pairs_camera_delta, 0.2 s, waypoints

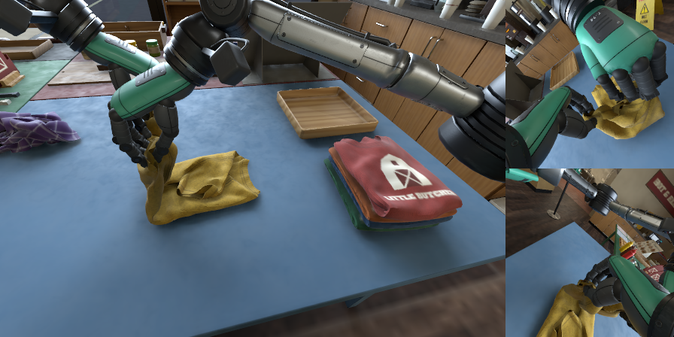R -153 -19 324, -17 72 67, -94 8 -33, 0, tips 16 43 122, 21 58 125, 4 56 124, -12 52 122, -28 54 109. L -193 -100 405, -7 72 69, -95 16 -25, 3, tips 17 -41 123, 21 -59 125, 4 -59 125, -13 -53 122, -28 -56 109. Base. Head -6 30. Camera 379, 3 -71 -71

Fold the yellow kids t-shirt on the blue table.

R: position x=+8 y=+0 z=+3 rotation rx=+0.0 ry=-0.7 rz=+0.7 thumb thumb_x=+1 thumb_y=+9 thumb_z=-3 index index_x=-1 index_y=-8 index_z=-3 middle middle_x=+0 middle_y=-2 middle_z=-1 ring ring_x=+0 ring_y=+1 ring_z=+0 | L: position x=+7 y=+0 z=+4 rotation rx=-0.5 ry=-1.1 rz=+1.0 grip=-3 thumb thumb_x=+1 thumb_y=-11 thumb_z=-4 index index_x=-1 index_y=+9 index_z=-3 middle middle_x=+0 middle_y=+3 middle_z=-1 ring ring_x=+0 ring_y=+0 ring_z=+0 little little_x=+0 little_y=+0 little_z=+0 | base forward=+0 left=+0 turn_left=+0.0
